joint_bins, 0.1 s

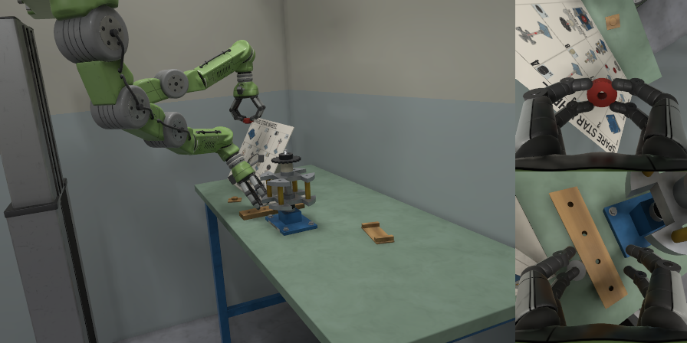R joints -46 18 33 30 114 102 -50, 524 59 42, 38 -42 -83, -41 -88 26, 72, tips 18 -44 146, 18 44 146, -18 44 146, -18 -44 146. L joints 14 19 70 24 60 -148 10, 585 327 279, 0 0 -100, -82 58 0, 24, tips 19 21 130, 18 -19 130, -18 -18 130, -18 21 131. Torso joints 789. Base. Camera 96 -1195 485, 31 92 -25, 94 -34 -8

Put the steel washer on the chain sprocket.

128 130 126 127 128 127 129 145 128 128 128 128 128 128 128 128 128 128 128 128 128 128 128 128 128 128 128 18 128 128 128 128 128 128 128 128 128 128 128 128 128 128 128 128
